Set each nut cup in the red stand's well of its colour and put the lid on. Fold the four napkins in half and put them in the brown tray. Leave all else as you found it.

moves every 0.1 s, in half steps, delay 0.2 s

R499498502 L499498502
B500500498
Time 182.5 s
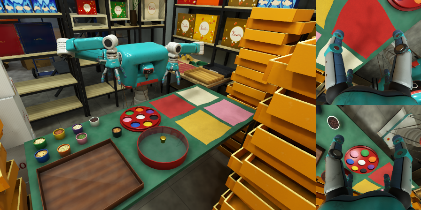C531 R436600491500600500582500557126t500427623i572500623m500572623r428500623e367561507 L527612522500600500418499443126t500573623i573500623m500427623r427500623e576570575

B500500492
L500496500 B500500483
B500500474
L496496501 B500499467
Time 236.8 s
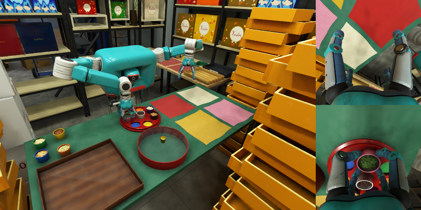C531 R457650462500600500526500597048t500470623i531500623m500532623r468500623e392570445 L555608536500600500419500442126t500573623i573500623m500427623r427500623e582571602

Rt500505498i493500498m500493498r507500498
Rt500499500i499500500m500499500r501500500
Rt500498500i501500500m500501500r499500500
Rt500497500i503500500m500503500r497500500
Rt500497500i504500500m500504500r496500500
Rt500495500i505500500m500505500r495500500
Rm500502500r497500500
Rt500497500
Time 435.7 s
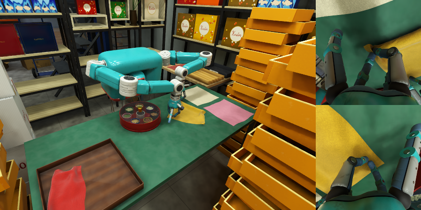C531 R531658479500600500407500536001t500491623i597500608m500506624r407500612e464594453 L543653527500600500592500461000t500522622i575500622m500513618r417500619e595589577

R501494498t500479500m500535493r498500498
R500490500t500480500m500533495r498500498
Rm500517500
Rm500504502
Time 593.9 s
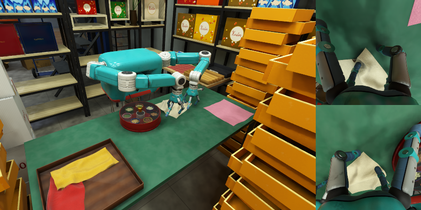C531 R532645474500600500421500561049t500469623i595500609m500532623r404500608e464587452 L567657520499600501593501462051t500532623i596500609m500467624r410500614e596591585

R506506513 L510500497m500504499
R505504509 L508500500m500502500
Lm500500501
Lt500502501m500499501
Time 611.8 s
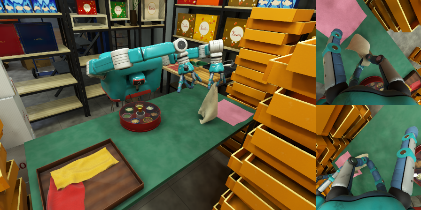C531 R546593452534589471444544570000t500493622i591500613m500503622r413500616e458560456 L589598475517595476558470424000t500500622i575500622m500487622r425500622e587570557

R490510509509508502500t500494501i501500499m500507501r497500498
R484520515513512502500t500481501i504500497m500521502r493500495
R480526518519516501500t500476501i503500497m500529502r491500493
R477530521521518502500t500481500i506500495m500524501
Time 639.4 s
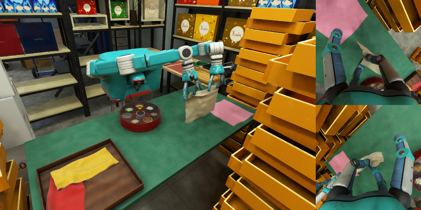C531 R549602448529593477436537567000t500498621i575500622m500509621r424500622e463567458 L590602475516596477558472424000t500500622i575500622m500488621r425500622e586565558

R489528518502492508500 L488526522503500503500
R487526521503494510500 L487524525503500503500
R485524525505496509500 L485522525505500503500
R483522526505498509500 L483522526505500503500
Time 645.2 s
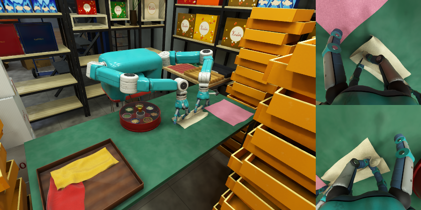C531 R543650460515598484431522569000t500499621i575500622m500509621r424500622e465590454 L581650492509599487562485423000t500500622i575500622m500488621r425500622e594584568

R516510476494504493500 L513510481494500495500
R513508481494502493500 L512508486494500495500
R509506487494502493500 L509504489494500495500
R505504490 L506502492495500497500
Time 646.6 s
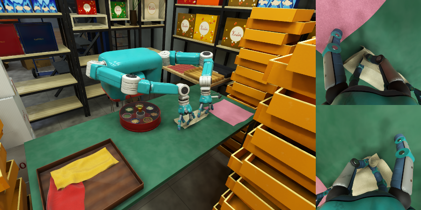C531 R549654452522594476436533570000t500499621i575500622m500509621r424500622e466592455 L586654485514597480561475425000t500500622i575500622m500488621r425500622e593587566

Lt500499496i512500493m500502502
Lt500509500i515500491
Lt500517505i515500491
Lt500525508i513500490
Lt500526507
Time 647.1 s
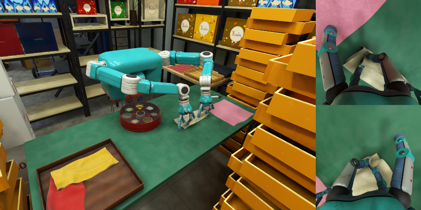C531 R549654452522594476436533570000t500499621i575500622m500509621r425500622e466592456 L586654485514597480561475425003t500505621i587500615m500489623r425500622e593587566

Lt500527504
Lt500524500i502500498
Lt500521498
Lt500519496
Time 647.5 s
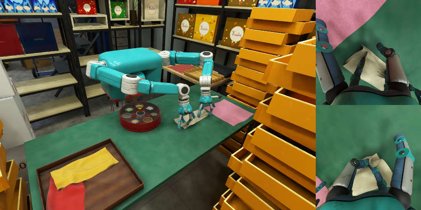C531 R549654452522594476437533570000t500499621i575500622m500509621r425500622e466592456 L586654485514597480561475425036t500539630i596500608m500490623r425500622e593587566

Lt500520495
Lt500516495
hold
Rt500507495i507500497m500488496
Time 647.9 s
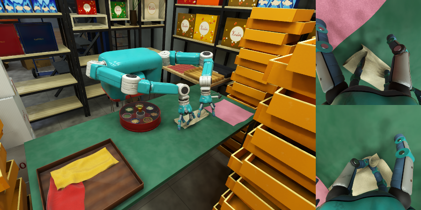C531 R549654452522594476437533570000t500499621i575500622m500509621r425500622e466592456 L586654485514597480561475425061t500564626i596500608m500490623r425500622e593587566

Rt500491499i515500491m500496501
Rt500488501i515500491m500496501
Rt500475508i512500491m500499501
Rt500475507i510500492
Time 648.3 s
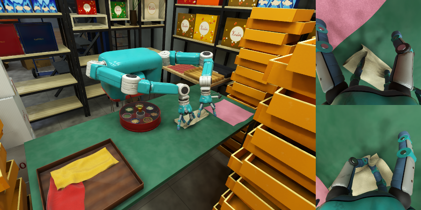C531 R549654452522594476437533570000t500493621i585500617m500507622r425500622e466592456 L586654485514597480561475425067t500570623i596500608m500490623r425500622e593587566

Rt500474505
Rt500473501
Rt500473498
Rt500476496
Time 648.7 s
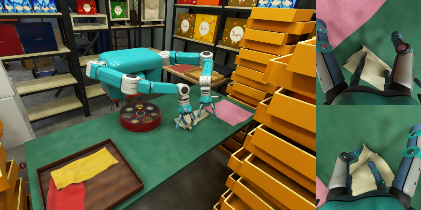C531 R549654452522594476437533570030t500463628i596500608m500507623r425500622e466592456 L586654485514597480561475425067t500570623i596500608m500490623r425500622e593587566

Rt500481495
hold
hold
R498496501t500498499 L501494498
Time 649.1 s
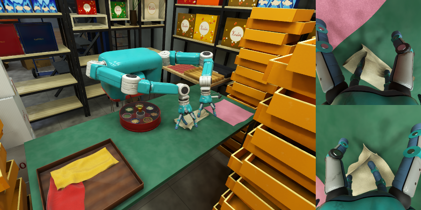C531 R549654452522594476437533570060t500433625i597500608m500507623r425500622e466592456 L586654485514597480561475425067t500570623i596500608m500490623r425500622e593587566

R498492501 L505490494
R497490503501500502500 L507486489
R497488503 L509484487
R497486503 L509484483
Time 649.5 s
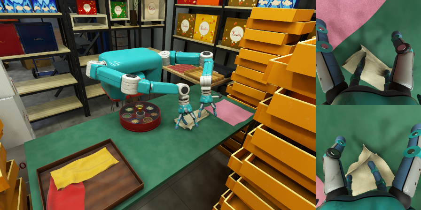C531 R549654452522594476437533570063t500430623i597500608m500507623r425500622e466592455 L586653484514597480561475425067t500570623i596500608m500490623r425500622e593586565

R497486503502500499500 L511482482
R497486505 L513484479
R497486505501500502500 L515490479
R497484503501500502500 L515496479
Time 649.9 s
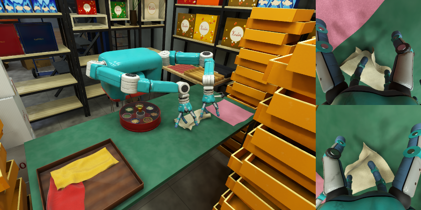C531 R548652453522595477436532570063t500430623i597500608m500507623r425500622e466591455 L589650480514597480561475425067t500570623i596500608m500490623r425500622e593586563

R497486503 L515498479
R497486503 L515498479
R497486503502500501500 L515498479
R495486506 L515498481
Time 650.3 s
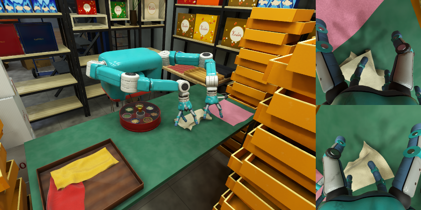C531 R548649453521595477436531570063t500430623i597500608m500507623r425500622e466589455 L592650475514597480561475425067t500570623i596500608m500490623r425500622e591587559

R493490506502500501500 L513496481
R493494506 L507484488501500502500
R495494506501498504500 L501474496502500501500
R496494507503498503500 L499470504505500503500
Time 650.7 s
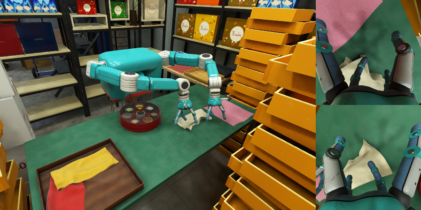C531 R547647454520596479436529571063t500430623i597500608m500507623r425500622e465588454 L595650471514597480561476425067t500570623i596500608m500490623r425500622e590588554

R496496507503498503500 L496470507
R495498506503498503500 L491476513503500503500
R496498507503498503500 L488482516503500503500
R495498506503500503500 L485490519504500501500
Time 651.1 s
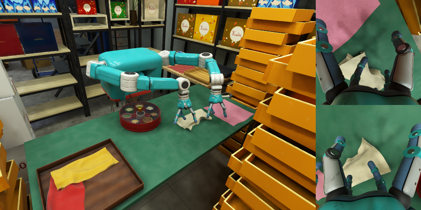C531 R546647455518597481434526570063t500430623i597500608m500507623r425500622e465588455 L595644472512598482562479424067t500570623i596500608m500490623r425500622e589586554

R495496506503500503500 L484498522502500501500
R495496506503498503500 L484504524503500503500
R496496507503498503500 L484504524
R496498507503498503500 L482504522502500501500
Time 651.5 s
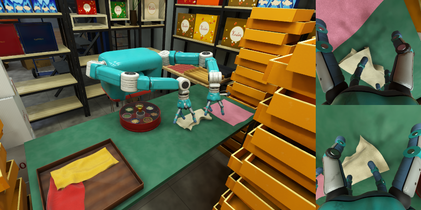C531 R545647456516597484433523571063t500430623i597500608m500507623r425500622e466588455 L592643476510598485562482424067t500570623i596500608m500490623r425500622e590584556

R493498506 L482504522502500501500
R493498506501498504500 L484506522505500503500
R495498506503498503500 L484506524
R498496507503500503500 L484504524502500501500
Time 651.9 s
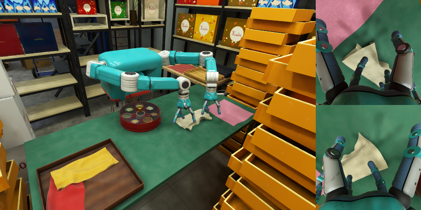C531 R544647458514598486432520570063t500430623i597500608m500507623r425500622e466588455 L588645480509599487562484423067t500570623i596500608m500490623r425500622e591584559

R495496506503500503500 L484504522502500501500e504494513
R495496506 L485502519e504496507
R495498504501498502500 L488502516502500501500e504498507
R497498505501498502500 L493500511e499496504
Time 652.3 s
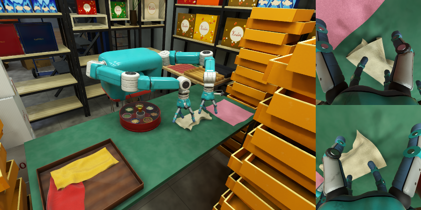C531 R544647459511599488431516570063t500430623i597500608m500507623r425500622e466589456 L585646485508599489562487423067t500570623i596500608m500490623r425500622e592584562

L494500508501500502500e501498502
hold
hold
hold
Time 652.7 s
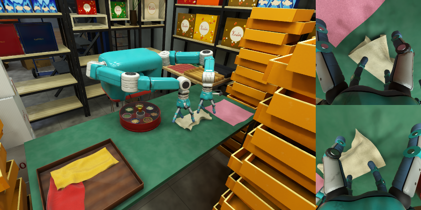C531 R543647459510599489430515569063t500430623i597500608m500507623r425500622e466589456 L584647487507599490563488423067t500570623i596500608m500490623r425500622e592583563

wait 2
R499500502501500502500 L498500501
R499506502 L497504503
R498512501501500502500 L497512503502500501500
R498518501501500502500 L495516504
R501520502501500504500 L495518504
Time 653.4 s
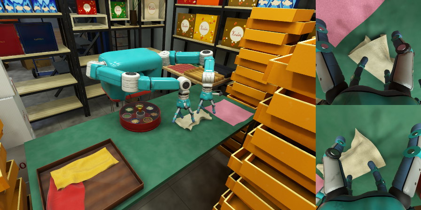C531 R543648459510599489430515569063t500430623i597500608m500507623r425500622e467589456 L583648487507599490563488423067t500570623i596500608m500490623r425500622e592584563

R501522502 L495520504
R499522502501500502500 L497520503
R498522501 L497520503502500501500
R498518501 L499518502
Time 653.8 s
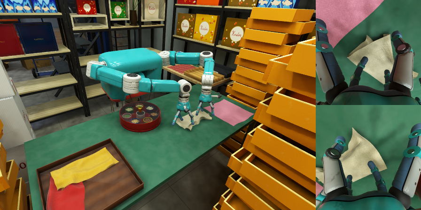C531 R543653460507599490429513570063t500430623i597500608m500507623r425500622e468592457 L583652487506599491563489423067t500570623i596500608m500490623r425500622e593586563

R499514502 L499514502500500500500
R499508502 L499508502
R499504502 L499504502
hold
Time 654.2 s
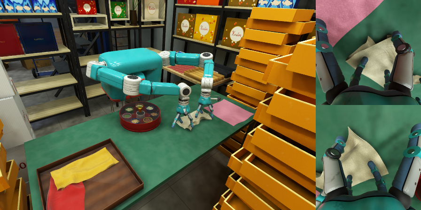C531 R543658460507599490429512570063t500430623i597500608m500507623r425500622e468595458 L582657488505600492563490423067t500570623i596500608m500490623r425500622e593588562

hold
R499500502 L499500502
R495500506 L496500507
R494498508m500501501 L493500512
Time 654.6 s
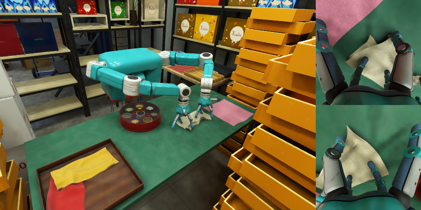C531 R543658460507599490429512570062t500430623i597500608m500506622r425500622e468595458 L582657488506600492563490423066t500570623i596500608m500491623r425500622e593588562

R493498511 L490498516
R489498512 L489498518
R489498512 L489498518
R489498514 L489498518
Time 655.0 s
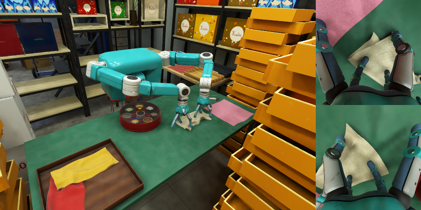C531 R542658461507599490429512570061t500430623i597500608m500505622r425500622e467595457 L581658490506599492563490423065t500570623i596500608m500492622r425500622e593588564

R489498514 L489498520
R491498513 L489498520
R491498513 L489498518
R489498514 L489498518
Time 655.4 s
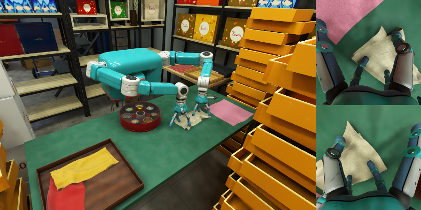C531 R540658464507599490429512570061t500430623i597500608m500505622r425500622e466595455 L579658494506600492563490423065t500570623i596500608m500492622r425500622e594587567

R489498512 L491498517
R489498514 L489498518
R491498513 L489498518
R491498513 L489498518
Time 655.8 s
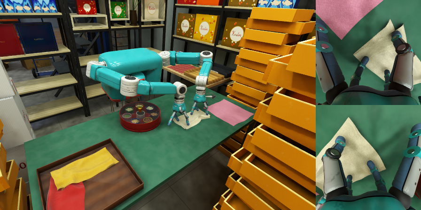C531 R538658466507599490429512570061t500430623i597500608m500505622r425500622e465594454 L577658498506599492563490423064t500570623i596500608m500493622r425500622e594587569

R491498511 L489498518
R491500511 L490498516
R492500509 L491498513
R494498508 L495498510
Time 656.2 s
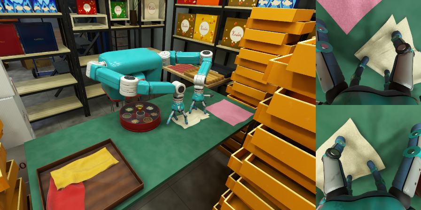C531 R536658469507599490429512570061t500430623i597500608m500504622r424500621e464594453 L574658501506600492563490423064t500570623i596500608m500493622r425500622e595586572

R495498506501500502500 L496498507
hold
hold
R499500502500500500500
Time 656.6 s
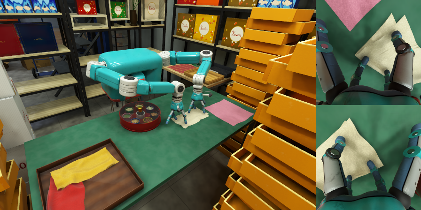C531 R536658470507599490430512570060t500430623i597500608m500504622r424500621e464594453 L573658503506600492563490423064t500570623i596500608m500493622r425500622e595586573

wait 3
L497498505
L495498510
L491498513
L491498513
L493498511r501500500
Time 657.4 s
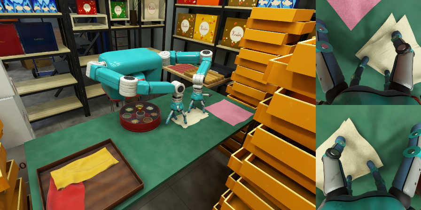C531 R536658470507599490430512570060t500430623i597500608m500504622r424500621e464594453 L573658503506600492563490423064t500570623i596500608m500493622r424500622e595586574

L496498507
R501496502503500503500 L497496505502500501500
R501494502507500504500 L498494501506500505500
R500492500511500509500 L499492498511500507500
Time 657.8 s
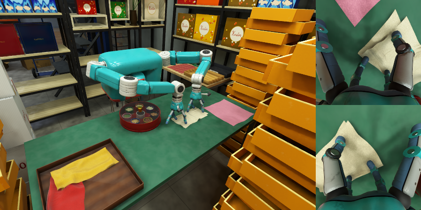C531 R536658470507599490430512570060t500430623i597500608m500504622r424500621e464594453 L572658505506600492563490423065t500570623i596500608m500493622r425500622e595586575

R499492498514500511500 L499490498516500510500
R502492499516500510500 L500492500514500511500
R502494499513500509500 L500496500511500509500
R500496500509500508500 L500498500508500506500
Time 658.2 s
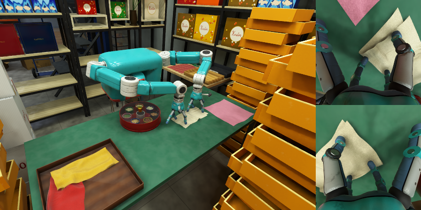C531 R536658470501600498429502571063t500430623i597500608m500506623r424500622e465595454 L571657505500600500563499422067t500570623i596500608m500490623r425500622e595586573

R500496500506500505500 L500498500505500503500
hold
hold
R501498504 L503498503
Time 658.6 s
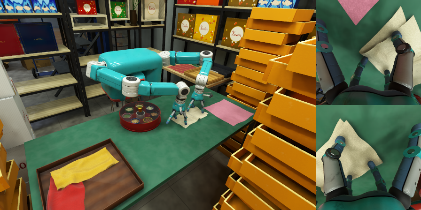C531 R536657470496600506430493571063t500430623i597500608m500507623r424500622e467596456 L571656505496600506563507423067t500570623i596500608m500490623r425500622e594587570

R504498505 L506498507
R509498508 L510498512
R514498511 L513498515
R514498511 L512498513
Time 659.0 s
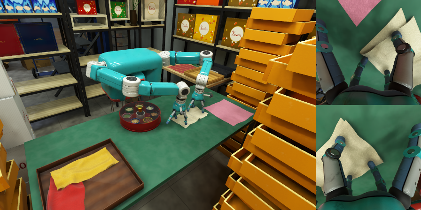C531 R536657470496600506430492571063t500430623i597500608m500507623r424500622e467596457 L572656506496600506563507423067t500571623i596500608m500490623r425500622e594586571

R511498509 L512498511
R506498507 L509498508
R504498505 L506498507
hold
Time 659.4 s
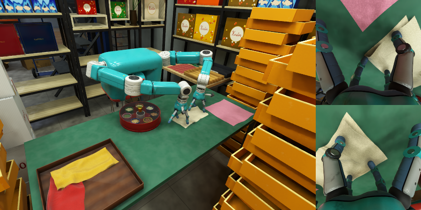C531 R539657472496600506430492571063t500430623i597500608m500507623r424500622e470596460 L575656508496600506563507423067t500571623i596500608m500490623r425500622e595586574

hold
hold
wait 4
R499488502497498497500 L499486502498498499500
R496474501496494495500 L501474502494496495500e498480509
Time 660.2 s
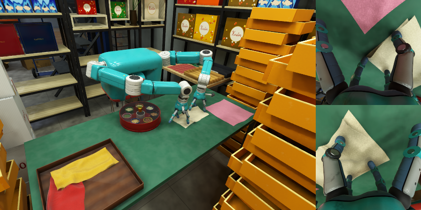C531 R539657473496600506430492571063t500430623i597500608m500507623r424500622e470596461 L576656509496600506563507423067t500571623i596500608m500490623r425500622e595586575

R495464497493490492500e488482481 L505462503492492494500
R496462495493486490500 L509458502492486494500
R497474497496480495500 L513472502494480495500
R499484496499476498500 L513482500498476499500
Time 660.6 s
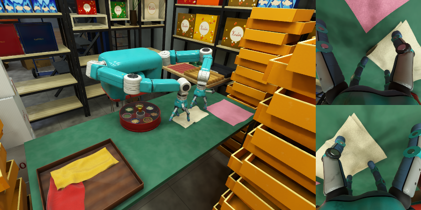C531 R539652472500600502426499567063t500430623i597500608m500507623r424500622e469593459 L577651509499600501567502425067t500571623i596500608m500490623r425500622e595583577

R499494496499474498500 L513490502500474500500
R499494496499474498500 L513492500500474500500
R498494499500484500500 L509496502500484500500
R498496501
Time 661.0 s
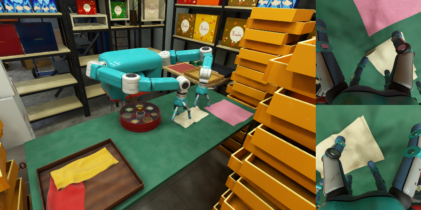C531 R539650471502600501415501552063t500430623i597500608m500507623r424500622e467592456 L580648509500600500579500439067t500571623i596500608m500490623r425500622e595581579

hold
L498496501
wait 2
R499496498499488498500t500527502i500500501m500525501r483500490 L504496501499488498500t500483500i500500501m500478500r479500487
R499494496499476498500t500533501m500528500 L511496501499476498500t500479500
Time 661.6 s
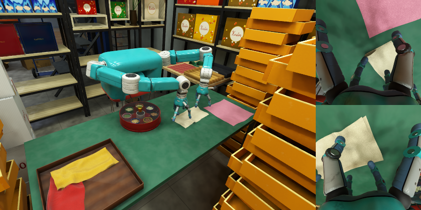C531 R539649471502600502413501548063t500430623i597500608m500507623r424500622e467592456 L581648509499600500582500442067t500571623i596500608m500490623r425500622e595581580

R499494496500472500500t500529499r485500490 L515496502500472500500t500481500
R499494496500474500500r491500493 L515494502500472500500t500486500
R499496496499474498500 L515494502500472500500t500488500
R498496494499472498500 L515494500500474500500t500489500r499500499
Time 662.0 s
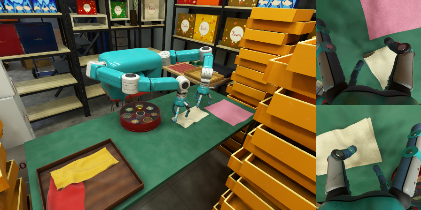C531 R539649470502600502407502536055t500460624i597500608m500529624r409500613e467592456 L583647509500600500589500454066t500551623i597500608m500472623r406500611e595581580

R498496494499472498500 L515496500500474500500t500488500
R501496496500472500500 L515496500500472500500t500494498i499500501m500510497r501500500e498490501
R501496496500472500500 L515496500500472500500t500497500i500500499m500500499r499500499e498490501
R499496496498474499500 L515496500499472498500t500498500m500498500r499500499e500500500
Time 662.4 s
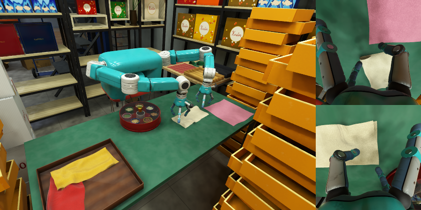C531 R539648468503600502401503516055t500465624i597500608m500534623r404500609e466592455 L586647509500600500596500473055t500536624i596500609m500468623r404500609e595581581

R499496496498474499500 L513498502500472500500e501502502
R501500496500472500500 L511498501500474500500i502500498
R501500496500472500500 L512498498500474500500i502500498
R501498498498472501500 L512500498500472500500i502500498
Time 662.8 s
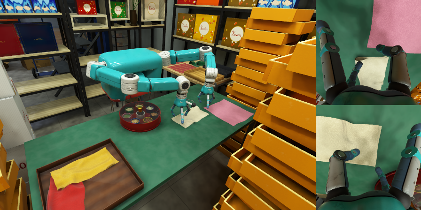C531 R539648467503600502400503496055t500465624i597500608m500534623r404500609e466592455 L589647509500600500600500494049t500532623i594500611m500469622r404500608e595580581

R501498498498474501500 L510500499500472500500
R502500499498474501500 L510500499499474498500i502500498
R501500498498472499500 L510502499499472498500i502500498
R501500498499472498500 L510502499500472500500i502500498
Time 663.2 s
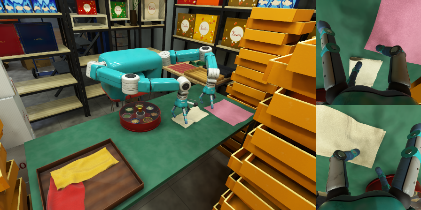C531 R539649466502600502403503476055t500465624i597500608m500534623r404500609e467592456 L592647508500600500599501514050t500532623i592500612m500469623r404500608e595580580

R501500498500474500500 L510502499500474500500i502500498
R502500499498474501500 L510502497500474500500
R502500499498472501500 L510502499500472500500
R500500500498472501500 L510500499500472500500
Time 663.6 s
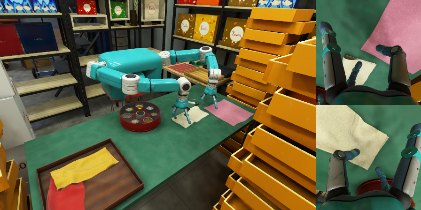C531 R540650465503600502410503456055t500465624i597500608m500534623r404500609e467592456 L595648508500600500594500534050t500532623i591500613m500469623r404500608e595581580

R499500498500478500500 L508500500500476500500
R501498498500482500500 L506500500500482500500
R500498500500488500500 L504500501500488500500
R501498502499492498500 L502498499500492500500
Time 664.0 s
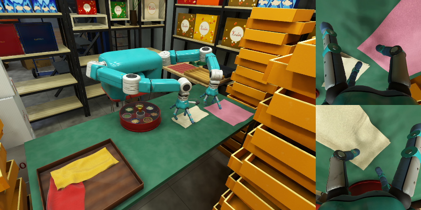C531 R540650465502600502420502440055t500465624i597500608m500534623r404500609e467593457 L597649507500600500585500552050t500532623i590500614m500469623r404500608e595581579

hold
R498496501500498500500 L500496500
hold
hold
